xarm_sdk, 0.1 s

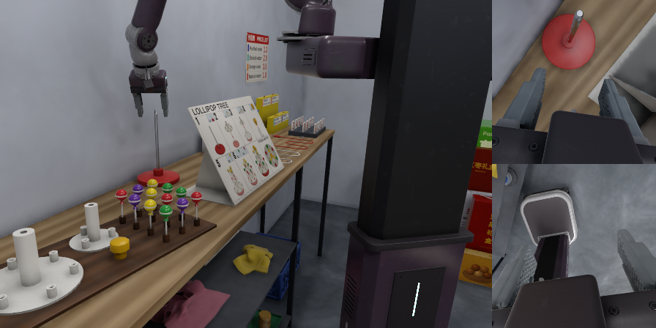R 329 -248 323, 0 0 -100, 0 -100 0, 94. L 336 541 243, 41 -8 -91, -15 -99 2, 62. Base. Camera -768 512 401, 93 -22 -28, -22 -98 3
right.set_servo_cartesian([329.3, -248.4, 323.0, 180.0, 0.1, 0.0])
right.set_gripper_position(850)
left.set_servo_cartesian([336.5, 541.0, 243.0, 178.9, -24.6, -8.1])
left.set_gripper_position(562)
base.move(0.0, 0.0, 0.0)

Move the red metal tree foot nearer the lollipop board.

right.set_servo_cartesian([330.1, -248.3, 322.7, 180.0, 0.1, 0.0])
left.set_servo_cartesian([382.9, 539.6, 228.3, 179.2, -27.0, -9.7])
